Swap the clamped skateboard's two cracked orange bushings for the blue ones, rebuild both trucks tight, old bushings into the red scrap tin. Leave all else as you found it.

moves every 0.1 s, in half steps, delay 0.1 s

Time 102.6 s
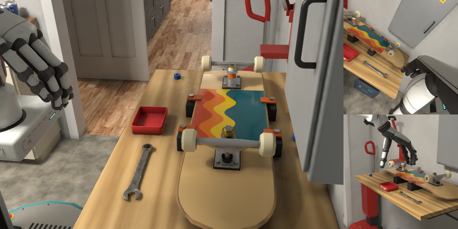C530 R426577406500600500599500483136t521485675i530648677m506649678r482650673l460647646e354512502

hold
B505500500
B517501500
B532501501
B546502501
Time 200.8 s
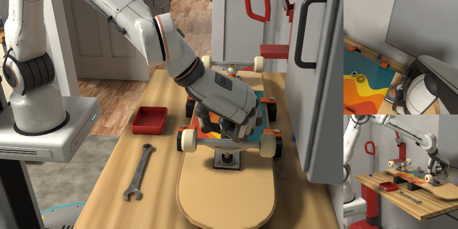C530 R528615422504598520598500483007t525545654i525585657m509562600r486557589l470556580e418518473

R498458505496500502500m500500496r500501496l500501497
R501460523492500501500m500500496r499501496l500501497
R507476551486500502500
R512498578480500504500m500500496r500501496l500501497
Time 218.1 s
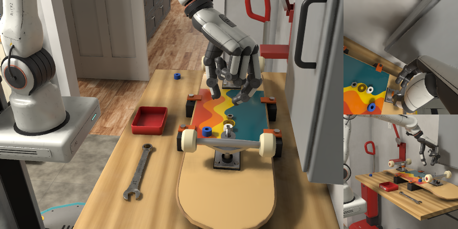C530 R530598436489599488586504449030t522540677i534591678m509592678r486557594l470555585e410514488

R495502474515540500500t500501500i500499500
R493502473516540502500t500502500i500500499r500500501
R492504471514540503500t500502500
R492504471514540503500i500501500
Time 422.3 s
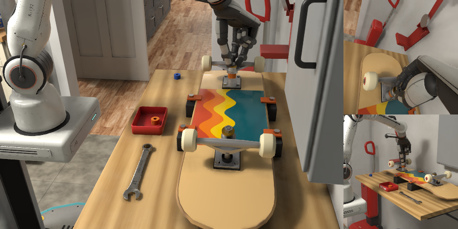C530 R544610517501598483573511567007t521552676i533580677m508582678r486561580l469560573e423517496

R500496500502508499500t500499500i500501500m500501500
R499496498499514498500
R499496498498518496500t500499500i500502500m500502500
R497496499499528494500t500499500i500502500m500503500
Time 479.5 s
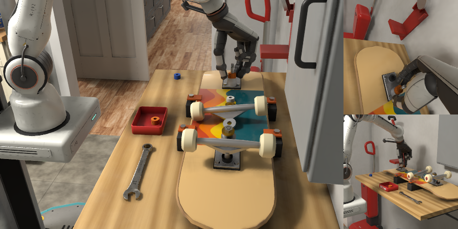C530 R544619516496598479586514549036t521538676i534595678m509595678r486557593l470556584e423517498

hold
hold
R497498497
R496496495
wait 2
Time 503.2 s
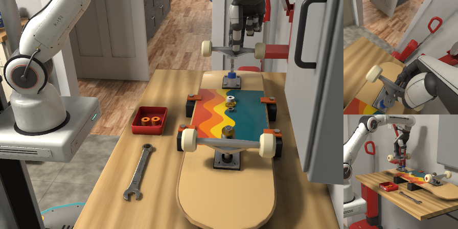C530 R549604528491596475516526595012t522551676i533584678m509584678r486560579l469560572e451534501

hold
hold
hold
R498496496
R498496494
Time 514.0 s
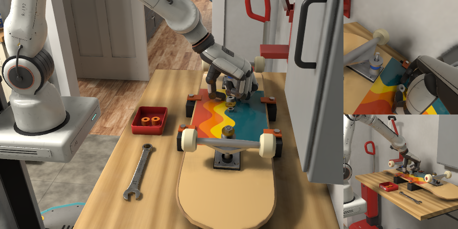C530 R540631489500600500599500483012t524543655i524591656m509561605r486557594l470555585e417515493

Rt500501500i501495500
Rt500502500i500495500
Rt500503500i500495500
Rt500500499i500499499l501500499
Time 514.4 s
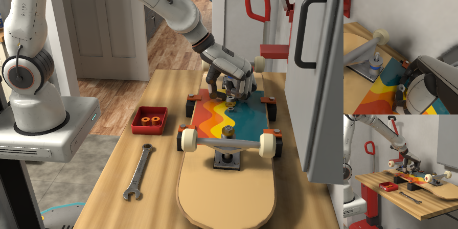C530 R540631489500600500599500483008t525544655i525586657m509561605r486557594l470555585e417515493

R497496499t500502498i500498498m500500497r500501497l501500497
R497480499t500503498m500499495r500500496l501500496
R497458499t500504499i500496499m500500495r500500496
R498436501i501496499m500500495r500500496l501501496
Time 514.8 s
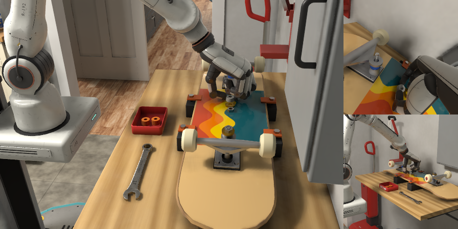C530 R540630489500600500599500483007t524545654i525585656m509561602r486557591l470556582e416515493

R498426505498500501500m500500495r500500496
R502422519496500500500t501505499i501496499m500500496r500500496l501501497
R505430537492500501500m500500496r500501496l500501497
R511448561486500504500i500495498m500500496r500501496l500501497
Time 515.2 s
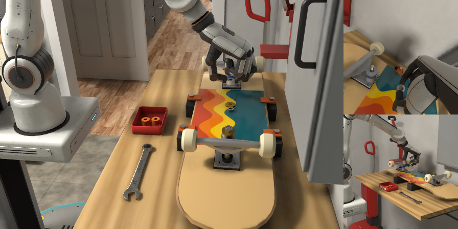C530 R540613492500600498599499483006t524545654i526585657m509561595r486557586l470557578e409513494

R513466580483500505500m500500496r500501496l500501497
R515482590482500503500
R516488591481500502500m500502498r499501497l500501498
R512506573486498502500
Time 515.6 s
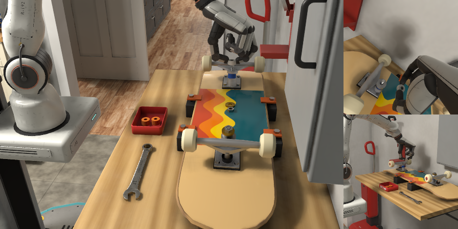C530 R543607506498599487598500483006t525546655i525585657m509561591r486558582l470558574e412514498

R507520551490498502500
R502516525i501495498m500501499r500502499l500501499
R499504507
hold
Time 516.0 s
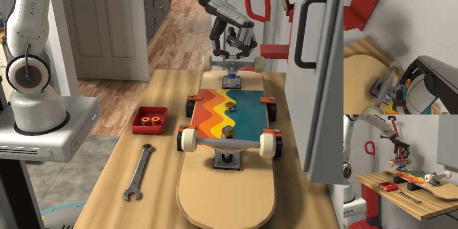C530 R545609518496598479599500483007t525546655i525585657m509564589r486559580l469559572e419516502

hold
R498508494503500501500
R499516492503500503500
R499520492
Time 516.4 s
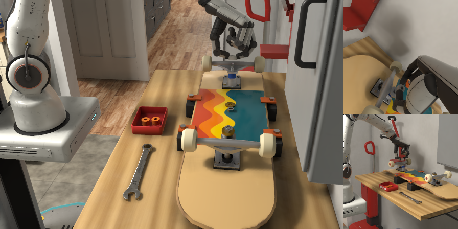C530 R545610518496598480599500483007t525546655i525585657m509564589r486560580l469560572e419516502

R498518494
R495526493
R496532491
R497522493
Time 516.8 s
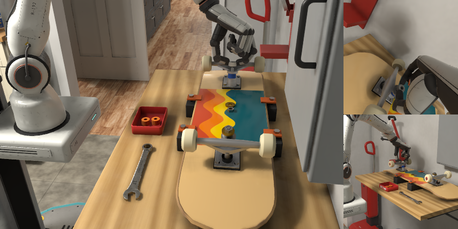C530 R545616517495598480599502483007t525546655i525585657m509564589r486560580l469560572e421517502

hold
hold
hold
Rt500503499i501496498r499501500
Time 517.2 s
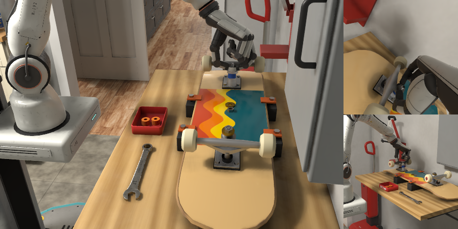C530 R545618516495598481599501483007t525545655i525585657m509564589r486560580l469560572e421517502

Rt500501500i500499500r500501500
Rt500499500i500501500r500499500
Rt500499500r500499500
Rt500498500i500502500
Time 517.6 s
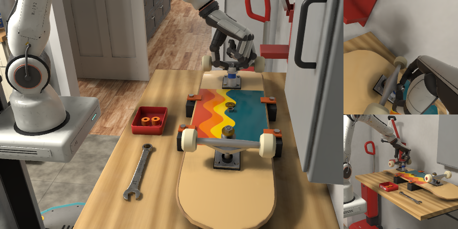C530 R545618516495598480599501483009t524544655i525586657m509564589r486560580l469560572e421517502

Rt500498500i499503500
Rt500494500i499507500m500499502r500500502l500499502
Rt500494500i499508500m500499508r500499503
Rm500497511r500498508l501497507
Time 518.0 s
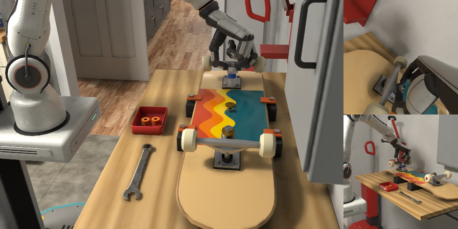C530 R545618516495598481599501483016t524540655i524591657m509563591r486559581l468559573e421517502

Rt500499500m500498510r500499506l502496506
Rm500500507r500499504l501498507
Rm500501505r500500503l501499505
R497496499r500500503l500501504
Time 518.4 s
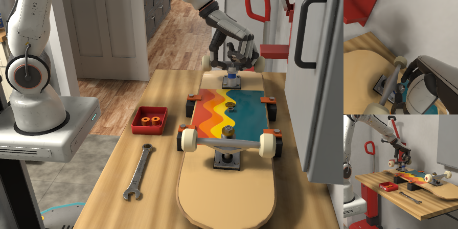C530 R545618516495598481599502483019t524538655i524595657m509561603r486557588l470555581e421517502

R498480501r500500503l500500502
R498462501r500500503
R496452480506500498500r500500503l501500501
R489454450512500497500r500500502
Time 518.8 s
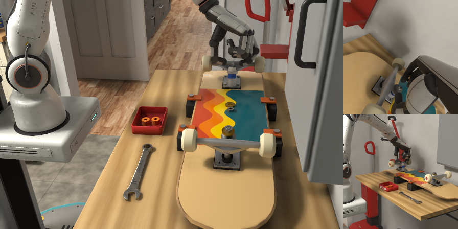C530 R545613516495598481599501483019t524538655i524596657m509562605r486557592l469555584e420516502

R484470418516500497500
R481488399520500496500
R479504396520502496500
R482514403515502495500
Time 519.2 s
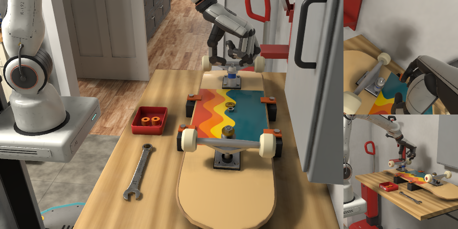C530 R541609497498600495599501483019t524538655i524596657m509562605r486557594l470556585e410513495

R486534421510500498500
R490552441506500498500
R493554464
R494544476
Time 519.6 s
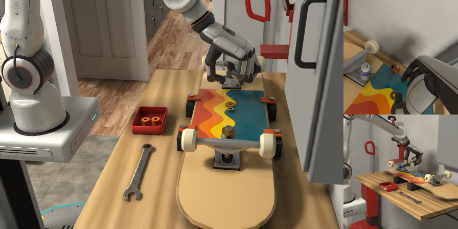C530 R539619484500600501599500484019t524538655i524596657m509562605r486557594l470556585e411514492

R497522488
hold
R498498501
hold
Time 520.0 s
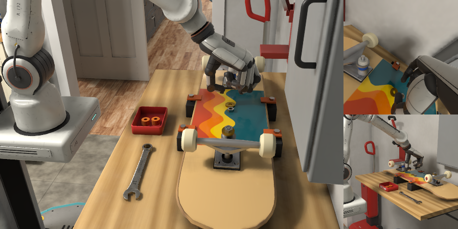C530 R539622482500600500599500483019t524538655i524596657m509562605r486557594l470556585e412514492

R497502499t500499500i500501500
R496512502
R496524502
R499534503
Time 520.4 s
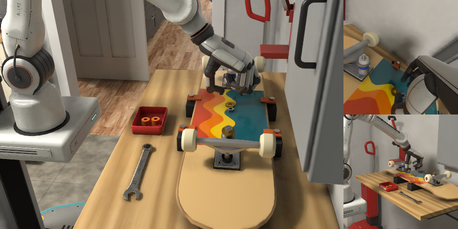C530 R539625482500600500599500483021t524537655i524596657m509562605r486557594l470556585e413514492

R498538501
R496532502
R498520501
R498508501
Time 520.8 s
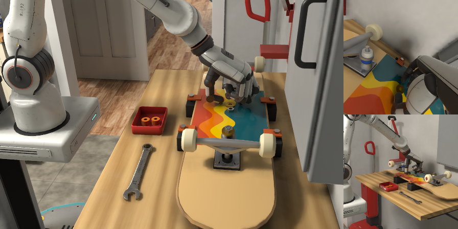C530 R539631483500600500599500483020t524537655i524596657m509562605r486557594l470556585e416515492

R497502499
Rt499500500
Ri499501500
Rt500503500i500497500
R497498499t500505500i500495500
Rt501505500
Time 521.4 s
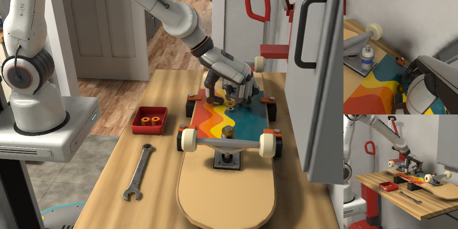C530 R539632483500600500599500483018t524539655i524595656m509562605r486557594l470556585e416515492

Ri500495501
Ri500495500
Rt500502500i501495500
R497498499t500502500i501495500
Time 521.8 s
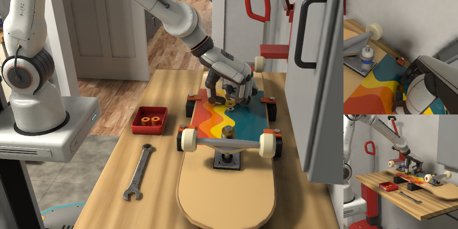C530 R539631483500600500599500483011t525543655i525589657m509562605r486557594l470556585e416515492

Rt500503500i501495500
Rt500500499i500499499
Rt500503498i500497498m500500497r500500498l500500497
R499496498t500504497i500496497m500499495r500500496l501500496
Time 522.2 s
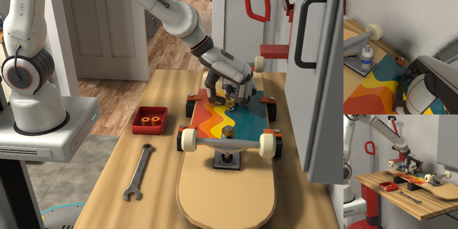C530 R539631483500600500599500483010t524543655i525586657m509562605r486557593l470556585e416515492

R500476500r500500496
R498452501t501506498i501495498m500500495r500500496l501501496
R499428503m500500495r500500496
R500418509498500501500m500500496r500500496l500501497
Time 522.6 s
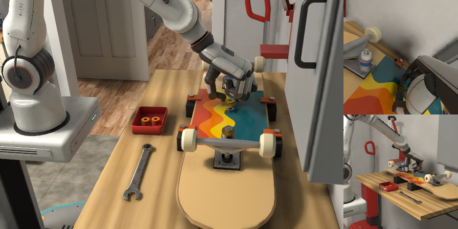C530 R539625483500600500599500483010t524543655i525586656m509561598r486557588l470556579e412514492

R505418531494500502500m500500496r499501496l500501497
R508430558491500504500m500500496r499501496l500501497
R512456582486500504500m500500496r500501496l500501497
R515476596484500503500m500501497r500501497l500501497
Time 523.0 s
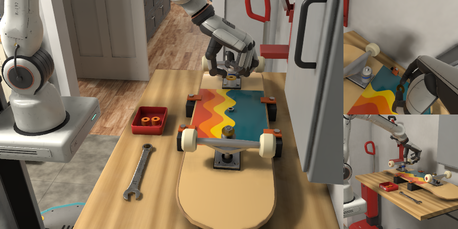C530 R540609491499600495599500483009t525543655i525587657m509561593r486558583l470558575e409513495

R516488602482500503500
R517492599484500503500m500502498r499502498l500501498
R514506583488500503500
R510518563492498501500
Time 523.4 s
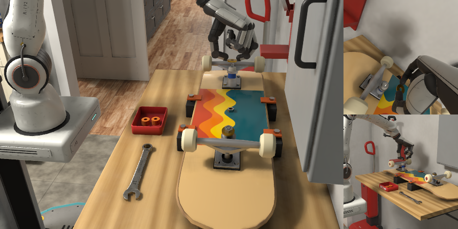C530 R544607512497598483598500482010t525543655i525587657m509563590r486560580l469559573e417515501

R503518532
hold
R497498497
hold
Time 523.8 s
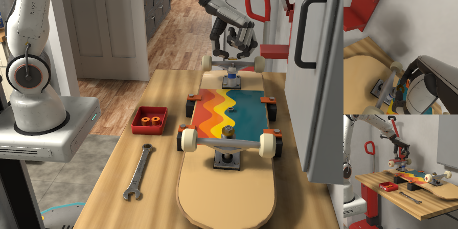C530 R545610518497598480599500483011t525543655i525587657m509564589r486560580l469559572e419516502

R497500499
R498508494503500497500
R497518493505500496500
R496524491
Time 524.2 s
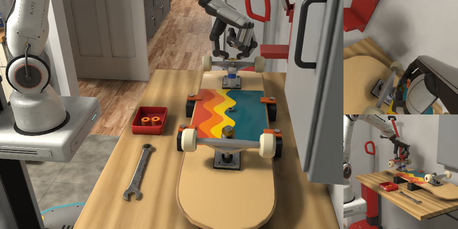C530 R545611518498598481599499483011t525543655i525587657m509564589r486560580l469559572e418516502

R497524493
R498514494
hold
R496508495500500500500
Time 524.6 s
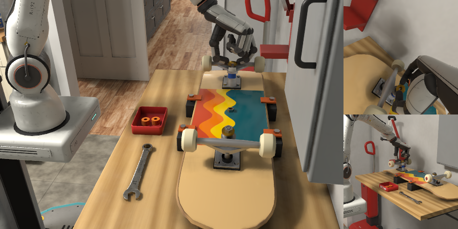C530 R545614517499598482599498483010t525543654i525586656m509564589r486560580l469559572e419516502

hold
hold
R497490499
R499476503
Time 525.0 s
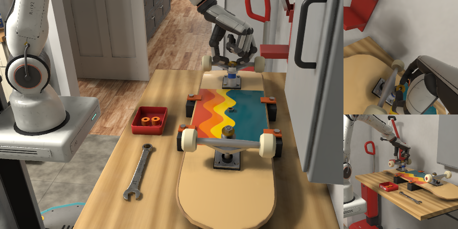C530 R545614517499598482599498484010t525544654i525587656m509564589r486560580l469559572e418516502

R499476503t500504499r500501500
Rt500503500i501497499m500500501r500501501l501499501
R497496499t500503499m500500503r500500502l501499502
Ri500497499l501499502
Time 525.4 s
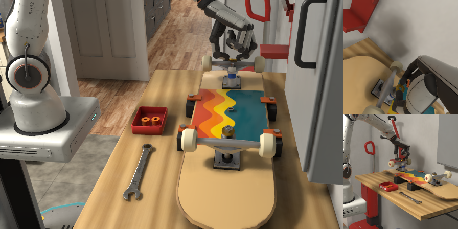C530 R545611518499598482599498483009t525544655i526586656m509564590r486561581l469559573e418516502

R497498499504500498500
R498500494520500496500
R496500491535500491500
R494500487541500489500
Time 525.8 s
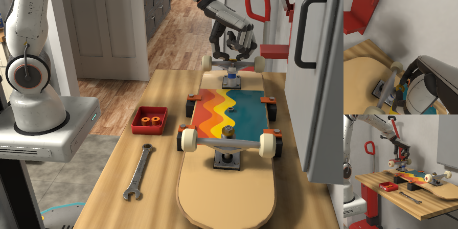C530 R545611518500599487599498483009t525544655i525586657m509564592r486560582l469558574e417515501

R495500489539498490500i501496498
R496502491532498493500t500504499i501495498m500500499
R499504492524500494500m500500498r500501498l500501499
R499512492515502495500
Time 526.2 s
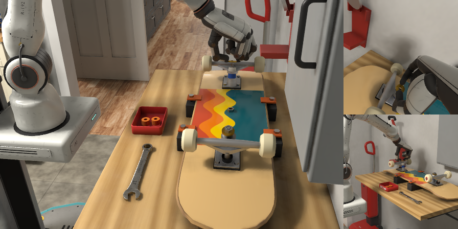C530 R545612518506599514599496484009t525544655i525586657m509564592r486560582l469558574e411514497

R497518493m500500498l500501499
R495518493r500501499
Rt500504498i500496498
Rm500500501
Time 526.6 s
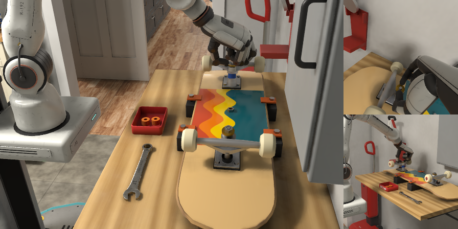C530 R545615517508597521598495483009t524544655i525585657m509564589r486561580l469559573e412514496

Rr500499500
Rl501499501
Rt500502499i500498499
Rt500500501i500499500m500500499r500501500l500501500
Rt500499500i500501500l500501500
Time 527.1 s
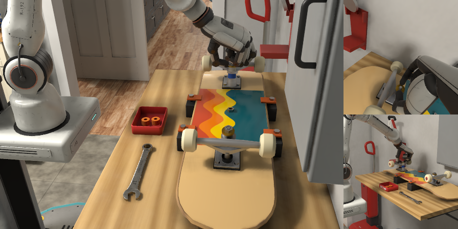C530 R545615517508598521598495483009t524544655i525585657m509564590r486560581l469559573e412514496

Rt500498500i500502500
Rt500497500i500503500
Rt500494500i499507500m500499505r500498503l500499502
Ri499508500m500499508r500498506l501497506
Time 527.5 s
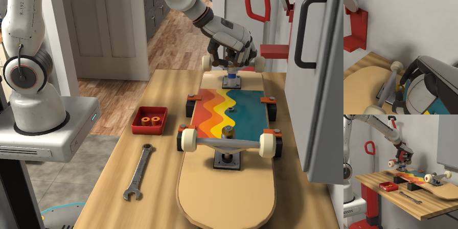C530 R545615517508598521598495483013t524541655i525588657m509564590r486561581l469560573e412514496

Rm500500508r499500506l501498504
Rt500499500m500500509r500498507l502497505
Rm500499507r500497505l501498504
Rt500501500m500499506r500498505l501498504
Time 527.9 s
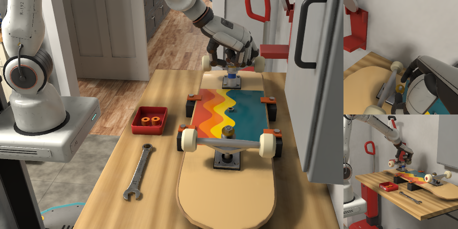C530 R545615517508598521598495483020t524537655i524595657m509562601r486558589l470556580e412514496

hold
R500490500r500500502l500500502
R500472504l500501502
R496464486498500501500r500500501
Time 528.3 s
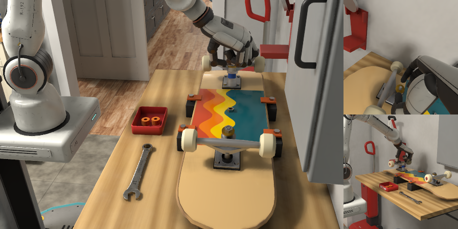C530 R545615517508598521598495483019t524538655i524595657m509562605r486557593l470554583e412514496

R489470455493500503500
R485480426487500506500
R482488414485500506500
R483494411485500506500
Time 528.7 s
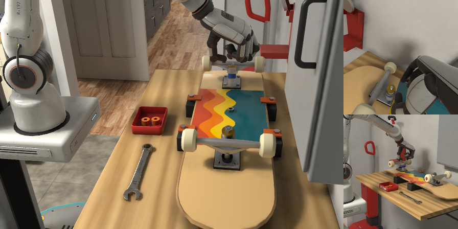C530 R543609506506599514598497483019t524538655i524595657m509562605r486557594l470555585e408513494

R483496409485500506500
R484502413485500506500
R486514421487500506500
R488532433488500503500
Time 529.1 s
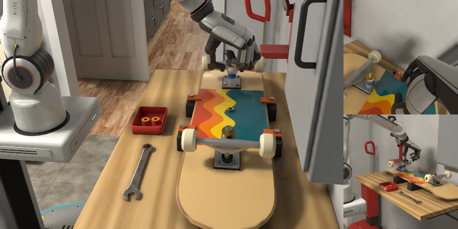C530 R540609489502600506599499483019t524538655i524595657m509562605r486557594l470555585e407513493

R490546448
R492552462496500502500
R494546476
R496532486
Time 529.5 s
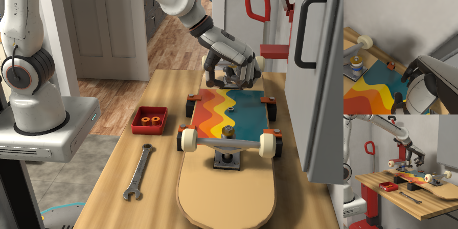C530 R538619476500600501599501483019t524538655i524595657m509562605r486557594l470555585e411514491

hold
hold
hold
R497506499498510501500t500502500i500499500
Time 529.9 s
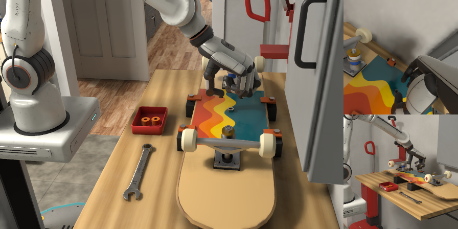C530 R538622475500600501599500483019t524538655i524595657m509562605r486557594l470555585e411514491

R499512498500522500500t500502499i500497499m500500499r500500499l500500499
R499516498500530500500t500502500i500497500m499500500r499500500l501500500
R499518498497532499500t500500499i500499499r499500500
R499522498497536499500t500503499i501497499m500500498r500500498l501500499
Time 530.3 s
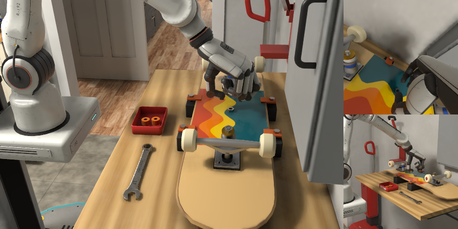C530 R538625475500600501594501467016t524540655i524593657m509562605r486557593l470555584e413514492

R499526498498538501500t500499500i500499500m500500501r501500500l500500501
R499526498498528501500t500501500i500498500m500501500r500500499l500500499
R499524498497514499500t500501501i500499501m500500502r500500501l500500501
R497516499t500502500i500498500m500501500l501500500
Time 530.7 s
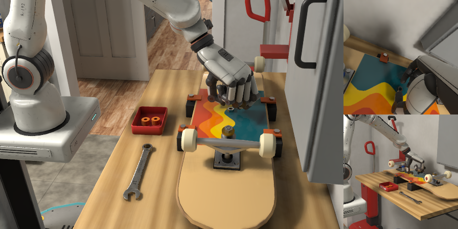C530 R538630475500600500585501448015t524540654i525592656m509562605r486557593l470555584e417515493

R497506499500500500500t500504499i500496499m500500496r500501497l501501497
Rt500501500i499500500m500500501r500500501l501500500
Ri500501500m500500502l500500501
Ri500501501
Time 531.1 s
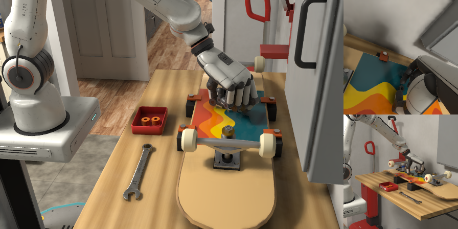C530 R538632475500600500584500446011t525543654i525589656m509561604r486557593l470556583e418515493

Rt500504500i500496501
R500498500t500505500i500496501
R500498500t500505500i500495500
Rt500503500i501495500
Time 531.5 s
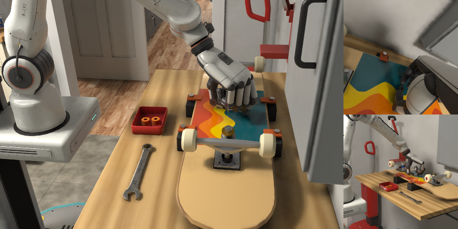C530 R538631475500600500584500446006t525547655i525587657m509562605r486557594l470556585e418515493

Rt500502500i501495500
Rt500502500i501495500
Rt500498500i500499500
Rt500502498i500497498m500500499r500500498l500500499
